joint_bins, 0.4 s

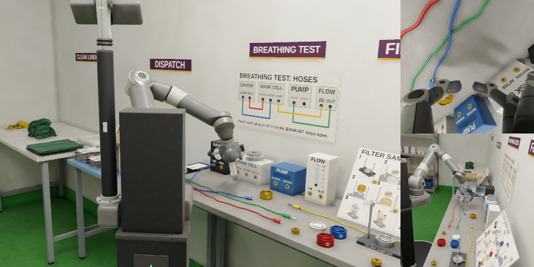R joints -35 48 -87 131 -87 -57 99, 454 -286 86, 28 -24 -93, 96 1 28, 21, tips 0 -24 158, 30 125 157, 0 21 160, -30 125 157. Torso joints 714. Base. Camera -1254 -210 616, 98 5 -19, 6 -100 1

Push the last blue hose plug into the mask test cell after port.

169 134 140 107 93 91 184 35 128 128 128 128 128 128 128 128 128 128 128 128 128 128 128 128
